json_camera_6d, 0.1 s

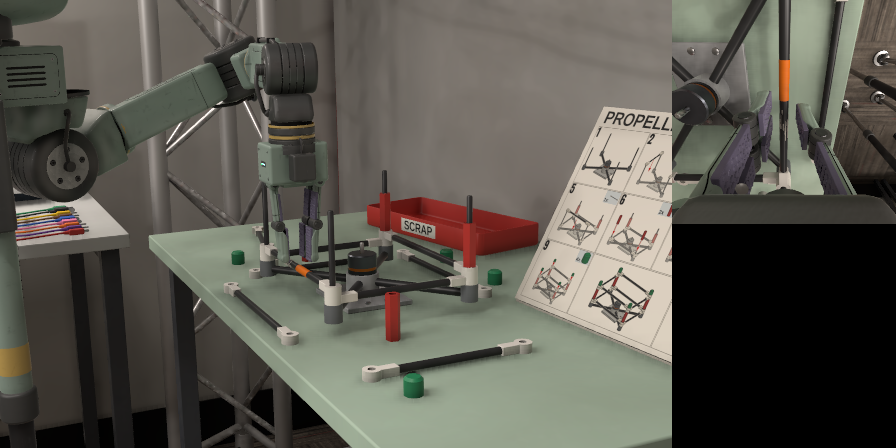R -55 32 1304, 3 98 21, -92 11 -38, 24. Base. Camera 389, -3 -98 -21
{"arm": {"position": [-0.055, 0.032, 1.304], "rotation": [0.390, 0.184, -0.902, -0.921, 0.107, -0.376], "gripper": 0.024}, "base": [0.000, 0.000, 0.000]}

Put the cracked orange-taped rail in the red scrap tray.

{"arm": {"position": [-0.055, 0.046, 1.307], "rotation": [0.389, 0.176, -0.904, -0.921, 0.106, -0.376], "gripper": 0.000}, "base": [0.000, 0.000, 0.000]}
